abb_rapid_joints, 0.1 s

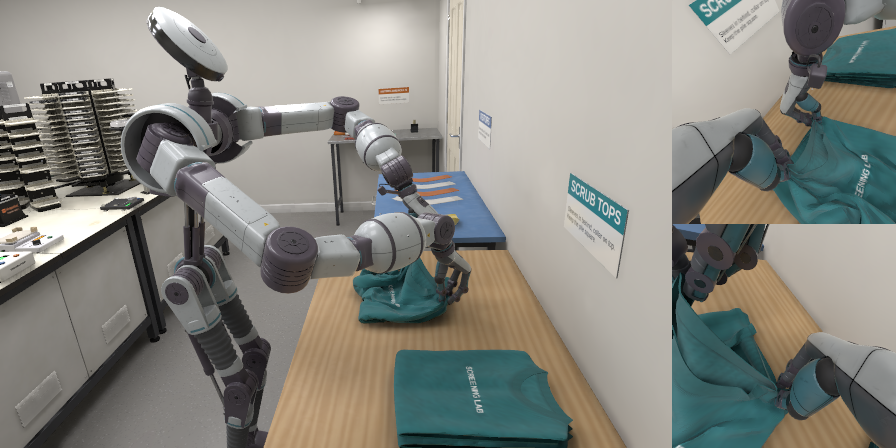R joints 67 33 -69 80 57 -64 16, 761 -117 73, -21 -11 -97, 85 47 -23, 0, tips 22 45 153, 31 64 155, 6 61 153. L joints 100 35 -110 101 61 -48 53, 694 31 181, -10 4 -99, -88 46 10, 0, tips 20 -51 153, 30 -62 155, 7 -58 152. Torso joints 558. Base. Camera 609 -1318 763, -13 93 -35, 99 11 -7
T_ROB_R: MoveAbsJ [66.8,32.7,-69.2,79.8,57.4,-64.2,15.6], vmax, fine, tool0;
T_ROB_R: g_MoveTo 0.0;
T_ROB_R: Set_thumb [22.4,45.1,152.9];
T_ROB_R: Set_index [30.8,63.6,155.3];
T_ROB_R: Set_middle [6.1,61.4,152.9];
T_ROB_L: MoveAbsJ [99.9,35.2,-110.1,101.2,61.0,-48.3,52.7], vmax, fine, tool0;
T_ROB_L: g_MoveTo 0.0;
T_ROB_L: Set_thumb [19.6,-51.2,152.5];
T_ROB_L: Set_index [30.2,-62.0,154.7];
T_ROB_L: Set_middle [7.0,-58.0,152.2];
Set_torso [557.9];
Set_base [0.0,0.0,0.0];

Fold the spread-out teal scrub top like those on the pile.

T_ROB_R: MoveAbsJ [67.2,34.0,-69.4,81.4,60.1,-62.7,10.0], vmax, fine, tool0;
T_ROB_R: Set_thumb [25.5,80.8,137.1];
T_ROB_R: Set_index [28.5,36.4,142.2];
T_ROB_R: Set_middle [7.1,53.1,147.6];
T_ROB_L: MoveAbsJ [101.9,36.1,-110.1,103.6,64.7,-46.3,45.6], vmax, fine, tool0;
T_ROB_L: Set_thumb [26.3,-85.8,136.0];
T_ROB_L: Set_index [28.1,-36.6,142.2];
T_ROB_L: Set_middle [7.1,-50.9,148.4];
Set_torso [558.8];
Set_base [-0.1,0.0,0.0];
